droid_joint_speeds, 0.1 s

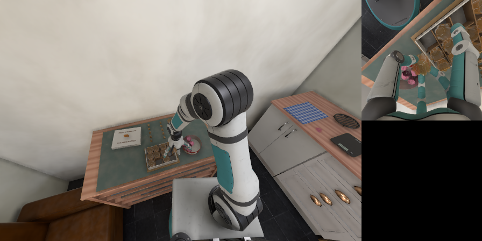R joints -31 25 129 -1 26 16, 403 201 132, 0 -1 -100, 96 26 0, 36, tips 0 -25 145, 90 -30 145, 15 21 146, -16 21 145, -89 -29 146. Torso joints 838. Base. Camera 18 186 899, 64 -2 -77, -3 -100 0

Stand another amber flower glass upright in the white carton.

[-0.58, 0.08, -0.15, -0.05, 0.04, 0.75, 0.87, 0.000, 0.000, 0.000, 0.000, 0.000, 0.000, 0.000, 0.000, 0.000, 0.000, 0.000, 0.000, 0.000, 0.000, 0.000, 0.000, 0.000, 0.000, 0.00]
